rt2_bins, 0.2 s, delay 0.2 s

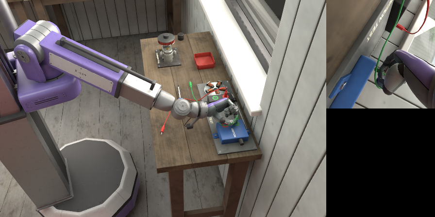R 677 -448 64, 57 -79 -24, 81 59 0, 0, tips 17 38 105, 19 56 104, 7 32 70, -8 28 64, -17 31 57. Camera 175 -1084 950, 21 66 -72, 93 -36 -6

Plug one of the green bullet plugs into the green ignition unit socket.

0 128 128 125 128 128 128 255 128 128 128 128 128 128 128 128 128 128 128 128 128 128 128
